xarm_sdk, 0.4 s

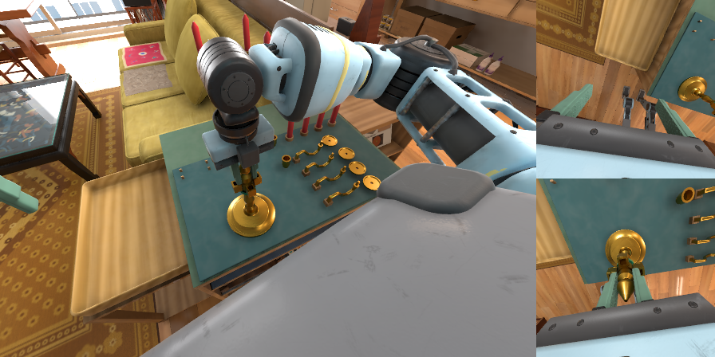R 437 -132 199, 0 0 -100, -6 -100 0, 25. L 474 225 305, 0 0 -100, 0 -100 0, 110. Base. Head -32 54. Camera 198 -39 532, 50 -31 -81, -53 -85 0
right.set_servo_cartesian([437.3, -131.6, 199.2, 179.7, -0.3, -3.5])
right.set_gripper_position(191)
left.set_servo_cartesian([473.6, 224.7, 305.2, 179.9, 0.1, -0.1])
left.set_gripper_position(850)
base.move(0.0, 0.0, 0.0)
head.move(-32.1, 53.9)

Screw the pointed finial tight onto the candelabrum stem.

right.set_servo_cartesian([435.0, -131.6, 200.2, 180.3, -0.2, -55.1])
right.set_gripper_position(116)
left.set_servo_cartesian([473.1, 224.7, 305.5, 179.8, 0.1, -0.1])
